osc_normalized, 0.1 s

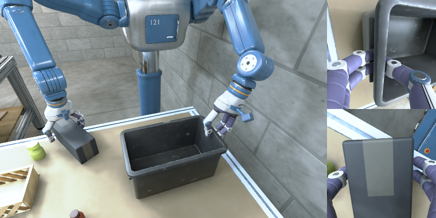R 407 -464 43, -17 -10 -98, -52 86 0, 95, tips 0 -56 146, 12 55 147, -12 55 147. L 663 1 125, 0 -41 -91, 0 -91 41, 1, tips 0 5 144, 12 -13 146, -12 -13 145. Camera 1000 -277 516, -76 27 -59, 32 95 1

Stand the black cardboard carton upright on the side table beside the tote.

[0.000, 0.000, 0.000, 0.000, 0.000, 0.000, -0.34, 0.000, 0.000, 0.000, 0.000, -0.006, 0.000, 0.000, -0.006, 0.000, 0.000, 0.000, 0.000, 0.000, 0.000, 0.000, 1.00, 0.000, 0.000, 0.000, 0.000, 0.000, 0.000, 0.000, 0.000, 0.000]
